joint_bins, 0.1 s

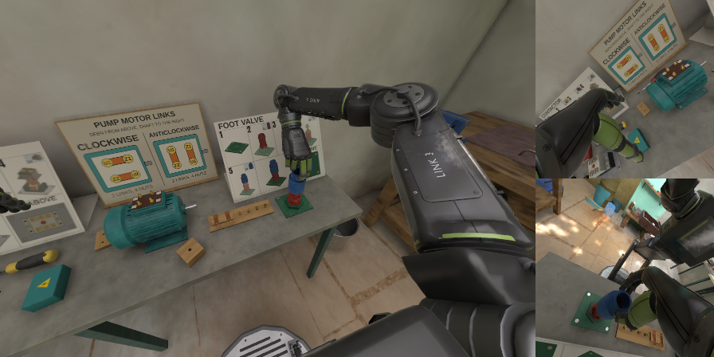R joints 109 27 -123 58 -46 113 30, 487 -258 165, -1 -2 -100, -100 7 1, 36, tips 15 20 124, 24 71 125, 6 72 126, -10 43 56, -22 41 51. L joints 4 100 18 121 89 -72 36, 407 371 260, 0 0 -100, -100 0 0, 96, tips 15 12 123, 21 -106 124, 4 -106 125, -13 -107 122, -28 -104 102. Torso joints 364. Base. Head -18 43. Camera 102 -24 539, 70 -23 -68, -31 -95 0

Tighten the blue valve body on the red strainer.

128 132 129 128 135 122 145 61 127 122 129 128 131 128 128 131 129 128 128 128 128 128 128 128 128 128 128 128 128 128 255 128 128 128 128 128 128 128 128 128 128 128 128 128 128 128 128 128 128 128 128 128
